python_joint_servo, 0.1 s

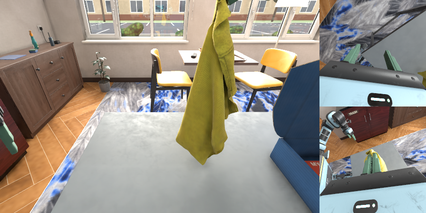R joints 142 29 -55 57 121 -90 -35, 603 -142 471, 15 84 -53, 99 -17 1, 2. L joints 140 66 -83 112 -75 108 -91, 447 345 200, -1 0 -100, 64 -76 -1, 70. Torso joints 304. Base. Head 0 32. Camera 235 0 447, 85 0 -52, 0 -100 0
right.servo_j([2.471, 0.511, -0.956, 0.991, 2.104, -1.577, -0.605])
right.gripper.move(0.002)
left.servo_j([2.446, 1.153, -1.449, 1.957, -1.306, 1.886, -1.588])
left.gripper.move(0.070)
torso.move(0.304)
base.move(0.000, 0.000, 0.000)
head.move(-0.001, 0.550)

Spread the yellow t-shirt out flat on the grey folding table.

right.servo_j([2.409, 0.521, -0.951, 1.077, 2.103, -1.572, -0.611])
right.gripper.move(0.000)
left.servo_j([2.445, 1.162, -1.447, 1.957, -1.308, 1.890, -1.598])
head.move(-0.001, 0.553)
